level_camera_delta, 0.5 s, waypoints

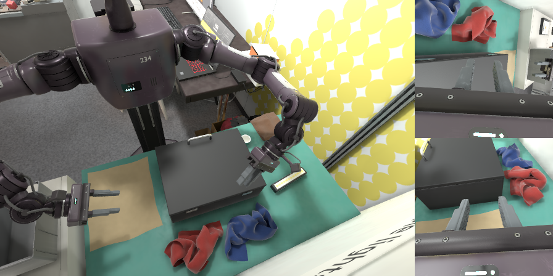R -255 656 205, 88 42 22, 25 0 -97, 46. L 155 614 263, -55 68 -48, -70 -70 -17, 30. Base. Camera 848, 5 82 58, 100 -6 0

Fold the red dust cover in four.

R499500500500500500500 L392498459539519468500 B500500500
